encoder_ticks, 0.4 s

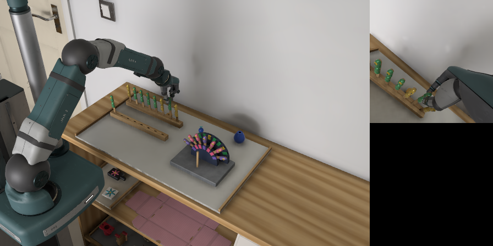R joints -91 39 87 17 3, 33 665 128, -3 0 -100, 3 100 0, 1, tips 15 35 125, 16 58 126, 6 44 73. Torso joints 596. Base. Camera 873 -405 1075, -46 64 -62, 81 58 0
1014,2496,3040,2236,2083,1,15,35,125,16,58,126,6,44,73,596,0,0,2048

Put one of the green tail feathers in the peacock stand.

1014,2463,3043,2266,2083,1,15,36,124,16,56,125,6,44,73,596,0,0,2048
